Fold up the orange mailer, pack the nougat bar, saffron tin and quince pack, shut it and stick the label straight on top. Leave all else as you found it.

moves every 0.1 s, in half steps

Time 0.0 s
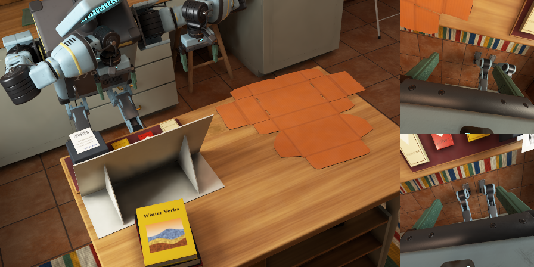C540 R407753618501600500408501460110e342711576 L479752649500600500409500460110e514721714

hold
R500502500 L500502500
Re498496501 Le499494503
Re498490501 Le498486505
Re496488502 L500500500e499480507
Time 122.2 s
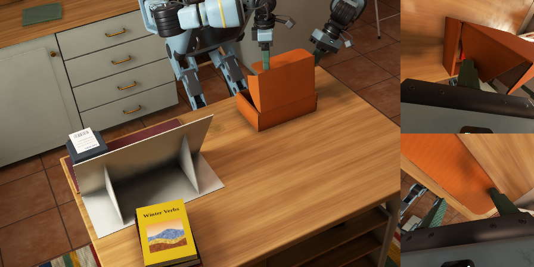C540 R537734619503600493489493401089e459691626 L577755634448582477425443467000e630718720

R496510506 L482506495
R493512512 L493508503
R492514517500500500500 L497510508
R492516520 L495512509
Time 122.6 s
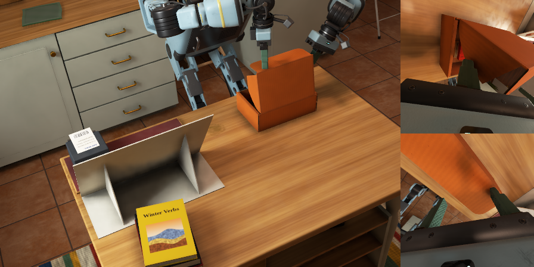C540 R536734621503600492489492401089e458691625 L574757635448582476425443467000e630718719

R491518522e486502498 L495514509
R489520523502500499500e486500498 L498516510
R490520520 L497514508
R491520518503500501500 L498512505
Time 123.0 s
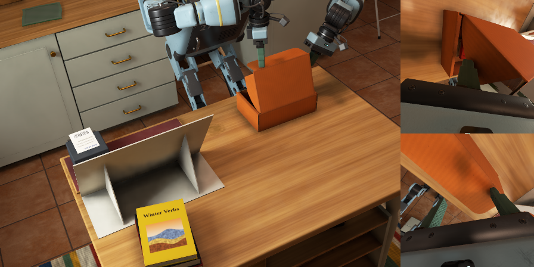C540 R534736626504599490489490401089e455690625 L573759637448582476425443467000e631720721

R494518512
L500504500
R499512498504498500500
hold
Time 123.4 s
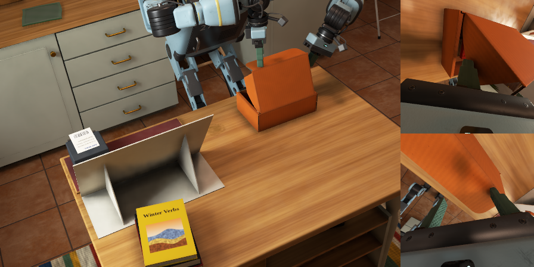C540 R533737628505599489489490401089e454691625 L573760637448582476425443467000e631721721

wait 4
L501502497
hold
hold
R497516508503500501500 L498508501
R492520517 L496514506
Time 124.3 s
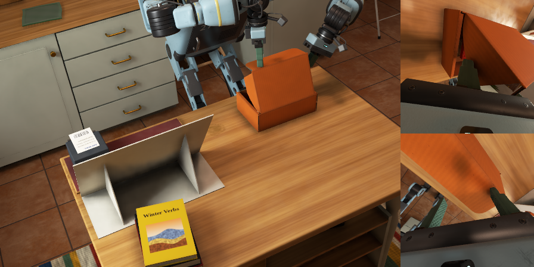C540 R533737629505599489489489401089e454691625 L573761637448582476425443467000e631721721

R490524520503500501500 L497516508
R491526522502500499500 L497518508e503500505
R490528520502500499500 L498520505
R490530520502500499500 L498518505
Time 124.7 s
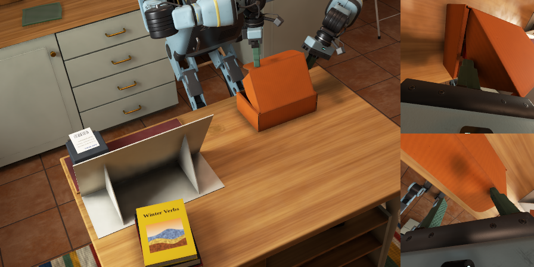C540 R531741633505599487489488401088e452692624 L572765639448582476425443467000e632722723

R490532520502500499503 L498520505
R492530517503500501503 L500520504
R495522509503500501500 L500520509
R499510503 L501520515
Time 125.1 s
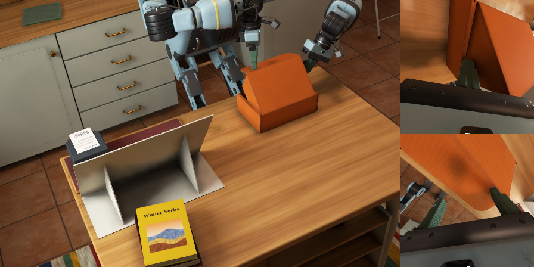C540 R529745637505599486488487402091e451693624 L572769641448582476425443467000e632724724

L501522515
L501522511
L502522504
L500520500
